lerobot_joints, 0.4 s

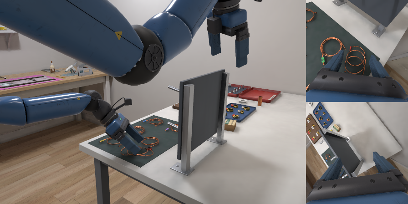R joints 1 54 77 3 -108 -156, 745 -219 1164, 39 5 -92, -36 -91 -20, 94. L joints -5 21 67 -143 59 -58, 657 53 839, 44 -55 -71, -78 -62 0, 78. Torso joints 709. Camera 126 -517 1227, 70 65 -29, 68 -73 0
{"right_j1.pos": 1.3, "right_j2.pos": 53.8, "right_j3.pos": 77.4, "right_j4.pos": 3.4, "right_j5.pos": -108.4, "right_j6.pos": -155.8, "right_grip.pos": 100, "left_j1.pos": -4.7, "left_j2.pos": 20.9, "left_j3.pos": 66.6, "left_j4.pos": -143.0, "left_j5.pos": 58.9, "left_j6.pos": -58.4, "left_grip.pos": 83, "t1.pos": 709.1}

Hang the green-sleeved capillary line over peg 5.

{"right_j1.pos": 1.3, "right_j2.pos": 53.9, "right_j3.pos": 77.3, "right_j4.pos": 3.4, "right_j5.pos": -108.3, "right_j6.pos": -155.8, "right_grip.pos": 100, "left_j1.pos": -5.0, "left_j2.pos": 20.9, "left_j3.pos": 69.1, "left_j4.pos": -146.6, "left_j5.pos": 52.2, "left_j6.pos": -48.2, "left_grip.pos": 87, "t1.pos": 709.1}
